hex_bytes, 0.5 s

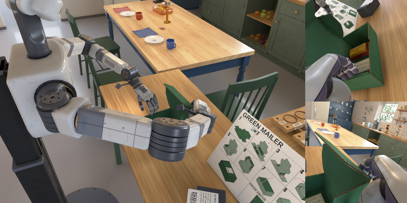R 158 723 869, -27 82 50, 39 -38 84, 62, tips 17 7 124, 21 85 126, 4 84 125, -13 85 121, -28 87 109. L -44 832 1026, 13 99 -11, -71 17 68, 59, tips 15 -10 125, 21 -85 126, 4 -84 125, -12 -85 122, -27 -87 109. Base. Camera 1700, -1 60 80, 100 2 0

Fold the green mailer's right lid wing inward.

86F8848757FD81C7F26967FA8188088008008008008008008008008008008008008008008008008008005858008008008008008008027EE7F5800800800800800800800800800
